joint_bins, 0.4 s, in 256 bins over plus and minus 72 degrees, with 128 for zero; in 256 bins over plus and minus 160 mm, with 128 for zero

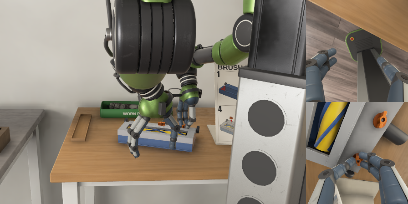R joints 17 -8 83 7 -110 11, 329 -283 54, 7 -3 -100, 88 -46 7, 7, tips 0 -11 144, 12 13 147, -12 13 147. L joints -40 -28 108 40 -71 97, 198 40 111, 0 2 -100, -39 -92 -2, 92, tips 0 55 146, 12 -54 147, -12 -54 147. Torso joints 829. Base. Camera -319 632 474, 63 -72 -29, -74 -67 3

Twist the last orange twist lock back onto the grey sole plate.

131 127 129 137 132 144 0 128 128 128 128 128 128 128 128 128 128 128 128 128 128 128 187 128 128 128 128 128 128 128 128 128 128 128 128 128
